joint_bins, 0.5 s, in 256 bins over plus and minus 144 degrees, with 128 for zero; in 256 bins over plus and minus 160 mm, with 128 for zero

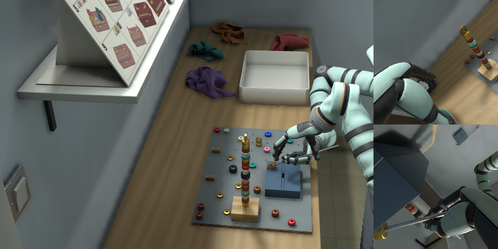R joints 81 63 -87 133 -50 -47 51, 497 0 110, 92 39 10, -40 91 12, 0, tips 13 35 104, 20 43 105, 5 43 104. L joints 105 96 -34 114 141 -126 92, 472 301 340, 0 0 -100, -100 0 0, 81, tips 13 10 103, 18 -89 104, 3 -90 105. Torso joints 99. Base. Camera 516 1463 1176, 17 -83 -54, -98 -16 -5

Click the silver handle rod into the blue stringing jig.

128 128 128 128 127 128 128 0 128 128 128 128 128 128 128 128 128 128 128 128 128 128 128 128 255 128 128 128 128 128 128 128 128 128 128 128 128 128
